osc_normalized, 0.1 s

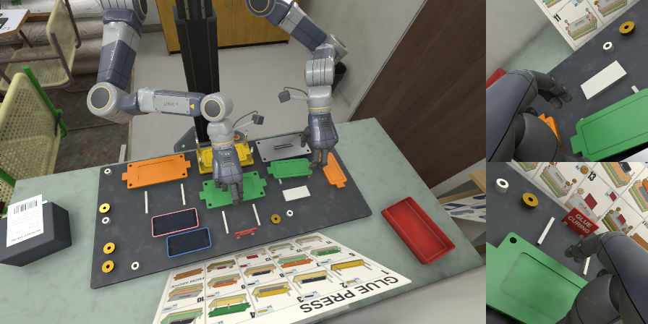R 580 -2 55, 2 0 -100, 100 0 2, 96, tips 15 -11 124, 23 102 125, 7 104 125, -10 41 66, -21 39 60. L 553 243 96, 2 0 -100, -100 0 -2, 70, tips 15 -5 124, 24 -90 125, 6 -89 125, -10 -40 66, -22 -39 59. Base. Camera 870 -79 654, -51 18 -84, 25 97 5

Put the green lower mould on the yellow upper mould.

[0.001, 0.004, -0.036, 0.000, 0.000, 0.000, -1.00, 0.000, 0.000, 0.000, 0.000, 0.000, 0.000, 0.000, 0.000, 0.000, 0.000, 0.000, 0.000, 0.000, 0.000, 0.000, 0.000, 0.000, 0.000, 0.000, 0.000, 0.000, -0.46, 0.000, 0.000, 0.000, 0.000, 0.000, 0.000, 0.000, 0.000, 0.000, 0.000, 0.000, 0.000, 0.000, 0.000, 0.000, 0.000, 0.000, 0.000]
